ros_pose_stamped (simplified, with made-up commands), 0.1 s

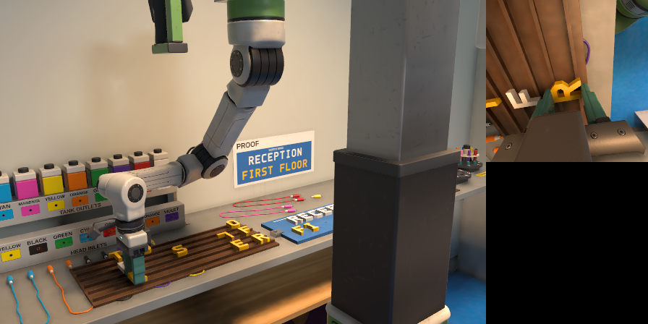R 435 322 885, 0 0 -100, -100 -2 0, 49. Base. Camera -552 637 1406, 81 -54 -23, -56 -83 -2
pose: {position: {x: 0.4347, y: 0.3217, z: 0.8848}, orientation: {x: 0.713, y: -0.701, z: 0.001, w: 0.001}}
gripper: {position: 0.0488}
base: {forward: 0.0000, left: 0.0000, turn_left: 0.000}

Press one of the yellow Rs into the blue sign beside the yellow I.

pose: {position: {x: 0.4389, y: 0.3142, z: 0.9086}, orientation: {x: 0.713, y: -0.701, z: 0.001, w: 0.000}}
gripper: {position: 0.0389}
base: {forward: -0.0001, left: 0.0001, turn_left: 0.000}
